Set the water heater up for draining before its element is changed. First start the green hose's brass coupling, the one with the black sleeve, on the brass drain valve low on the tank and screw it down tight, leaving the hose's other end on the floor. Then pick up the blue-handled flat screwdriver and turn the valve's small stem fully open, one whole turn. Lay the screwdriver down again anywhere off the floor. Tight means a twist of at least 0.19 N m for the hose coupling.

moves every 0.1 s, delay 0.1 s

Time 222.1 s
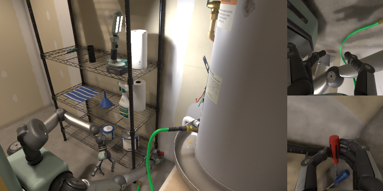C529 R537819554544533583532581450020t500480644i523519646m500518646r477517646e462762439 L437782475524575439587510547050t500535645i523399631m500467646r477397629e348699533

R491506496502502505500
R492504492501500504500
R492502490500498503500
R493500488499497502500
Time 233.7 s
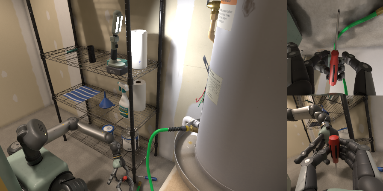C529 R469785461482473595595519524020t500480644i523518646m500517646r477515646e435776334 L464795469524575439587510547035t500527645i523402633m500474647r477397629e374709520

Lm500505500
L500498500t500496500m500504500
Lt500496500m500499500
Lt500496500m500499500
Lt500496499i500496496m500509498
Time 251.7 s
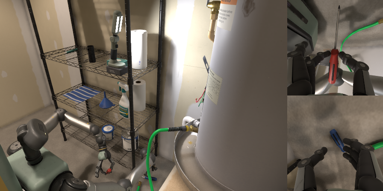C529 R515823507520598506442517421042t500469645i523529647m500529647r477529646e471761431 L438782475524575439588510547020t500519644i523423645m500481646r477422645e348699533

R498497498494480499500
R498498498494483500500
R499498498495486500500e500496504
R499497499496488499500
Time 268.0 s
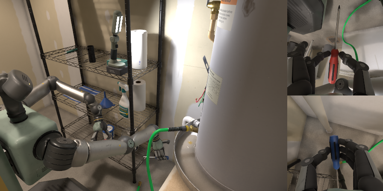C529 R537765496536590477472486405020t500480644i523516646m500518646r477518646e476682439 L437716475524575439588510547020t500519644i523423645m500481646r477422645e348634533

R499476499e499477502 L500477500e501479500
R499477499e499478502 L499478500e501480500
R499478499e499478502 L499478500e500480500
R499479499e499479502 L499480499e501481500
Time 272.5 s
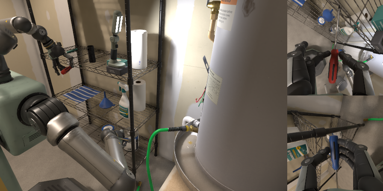C529 R466710480521570568484571431020t500479645i523515647m500517646r477517645e482651357 L389600520542587524591459489020t500519644i523423645m500481646r477422645e285546510

R468496504514498513500 L488485549511505499500
R469494503514498513500 L491488550510505500500
R470492503514497513500 L493491552508505501500
R471490502514497512500 L495493552507506503500e505501504
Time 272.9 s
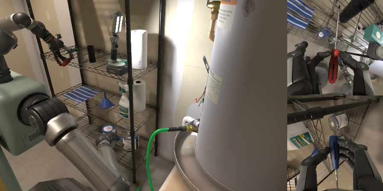C529 R452709482507558581471579446020t500479645i523515647m500517646r477517645e478654352 L384594541547582533588460474020t500519644i523423645m500481646r477422645e279552511

R471486502514497511500 L498495552506506505500
R471483502515497511500 L500497553505505507500
R473478503515497511500 L502500552503504508500
R474475504515497511500 L504501551502504509500
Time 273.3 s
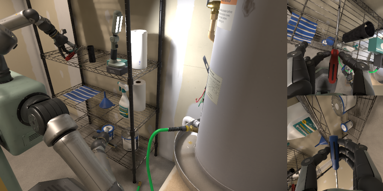C529 R439703484495539592459583462020t500479645i523515647m500517646r477517645e473657349 L383592565544582536588469464020t500519644i523423645m500481646r477422645e284552514

R474471507515497511500 L506502552501505511500e549483508
R475470511515497510500 L508503551500505513500
R475471516516496511500 L509504549500504513500
R476473519515496511500 L509507545500503513500
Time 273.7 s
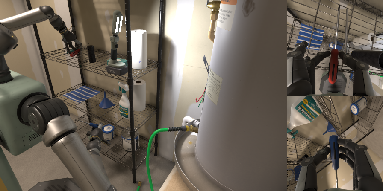C529 R428690488486517598447582479020t500479645i523515647m500517646r477517645e468661349 L384594588533588533589483457020t500519644i523423645m500481646r477422645e304545518

R481477520513496509500t500529486i500486494r500485494 L507506535500503512500e574501500
R485482518511497508500 L506503525500502509500e565505497
R490490511507498505500 L504499513500501505500e541506498
L502498504
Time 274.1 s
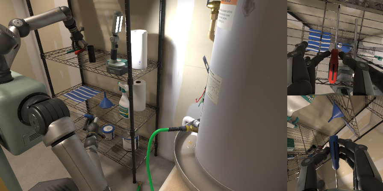C529 R420680496480494598436577491020t500479645i523515646m500517646r477517645e462669356 L387597604519593531588498453020t500519644i523423645m500481646r477422645e334545518

L499498499501500500500
hold
hold
hold
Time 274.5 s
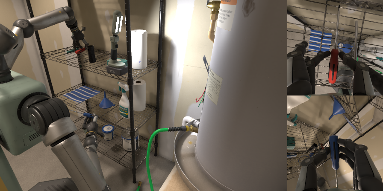C529 R418680497479492598435576493020t500479645i523515646m500517646r477517645e461670357 L388596605518593532588499453020t500519644i523423645m500481646r477422645e337546518

hold
hold
R500499499 L499499498
hold
L499499498
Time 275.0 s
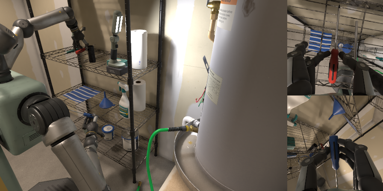C529 R419680497479492598436576493020t500479645i523515646m500517646r477517645e461670357 L388596605518593532588499453020t500519644i523423645m500481646r477422645e337546518

R500500500
hold
L499502498
L499510498
L499516499
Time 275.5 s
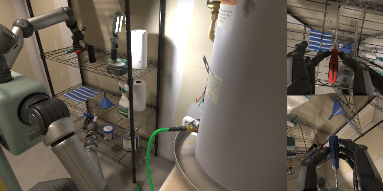C529 R419680497479492598436576493020t500479645i523515646m500517646r477517645e461670357 L388597605518593532588499453020t500519644i523423645m500481646r477422645e336546518

L500517499
L500514499
L500509499
L499505499
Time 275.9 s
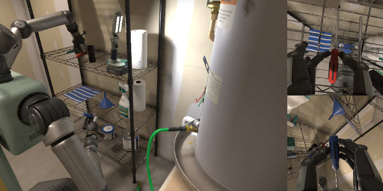C529 R419680497479492598436576492020t500479645i523515646m500517646r477517645e461670357 L388604605518593532588499453020t500519644i523423645m500481646r477422645e332547520

L499503498
R500499499 L499503498
hold
hold
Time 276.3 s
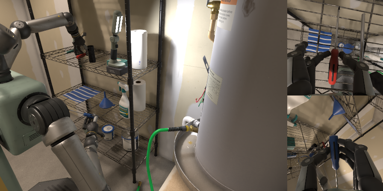C529 R419680497479492598436576493020t500479645i523515646m500517646r477517645e461670357 L388606605518593532588500453020t500519644i523423645m500481646r477422645e330548521

Lt500476489m500537480
Lt500489496m500517494
Lt500501500m500500501
Lm500499500
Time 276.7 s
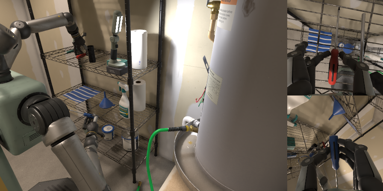C529 R419680497479492598436576493020t500479645i523515646m500517646r477517645e461670357 L388606605517593532588500453022t500519644i523423645m500480646r477421645e331548521

Rr500486495 Lt500501500
Lm500500499
Lt500502500m500499500
Lt500507500i500494497m500494500r500495497
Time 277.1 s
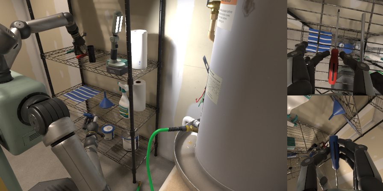C529 R419680497479492598436576493020t500479645i523515646m500517646r477517646e461670357 L388606605517593532588500453025t500521644i523423645m500478646r477422645e331548521

Lt500509500i500487493m500493500r500489494
Li500486492r500479487
Li500483490r500484490
L500499499t500503500i500486491r500489492
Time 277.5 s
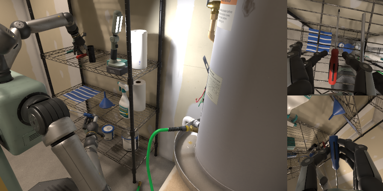C529 R419680497479492598436576493020t500479645i523515646m500517646r477517646e461670357 L388607605517593532588500453039t500528644i523411639m500472646r477407637e330548521

Lt500502501i500490493r500494495
L500498499
L499495499i500498498r500497497
L499490499
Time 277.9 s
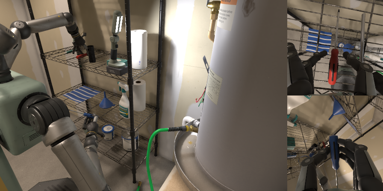C529 R419680497479492598436576493020t500479645i523515646m500517646r477517646e461670357 L388606605518593532588499453042t500531645i523399630m500471646r477399630e330548521

L499486498
L499482495
L498481494
L499486495
